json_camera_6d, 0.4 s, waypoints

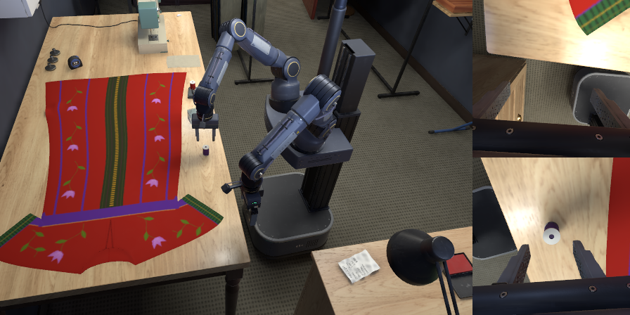R -134 -86 1602, -4 71 71, -100 0 -5, 58. L 43 185 1309, -4 70 71, -24 -70 68, 110. Base. Camera 1980, 4 -70 -71
{"right": {"position": [-0.134, -0.086, 1.602], "rotation": [0.036, 0.709, -0.704, -0.999, 0.000, -0.051], "gripper": 0.058}, "left": {"position": [0.043, 0.185, 1.309], "rotation": [-0.971, 0.143, -0.192, -0.237, -0.697, 0.677], "gripper": 0.110}, "base": [0.000, 0.000, 0.000]}

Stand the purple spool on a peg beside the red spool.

{"right": {"position": [-0.138, -0.031, 1.657], "rotation": [0.036, 0.709, -0.705, -0.999, 0.000, -0.051], "gripper": 0.058}, "left": {"position": [0.043, 0.185, 1.308], "rotation": [-0.971, 0.142, -0.193, -0.236, -0.697, 0.677], "gripper": 0.110}, "base": [0.000, 0.000, 0.000]}
